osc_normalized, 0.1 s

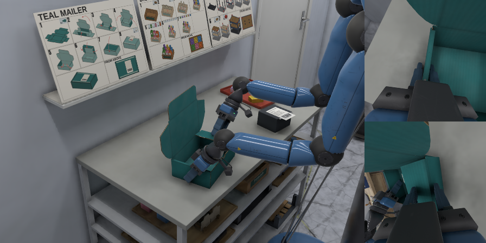R 499 -56 90, 31 49 -82, -18 -81 -55, 45. L 548 175 25, 55 -3 -84, -20 -97 -10, 18. Base. Camera 259 1201 840, 26 -84 -48, -95 -30 0

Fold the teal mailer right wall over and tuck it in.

[0.003, 0.007, -0.017, -0.106, -0.028, -0.024, 0.08, 0.000, 0.000, 0.000, 0.000, 0.000, 0.000, 0.66, 0.000, 0.000, 0.000]
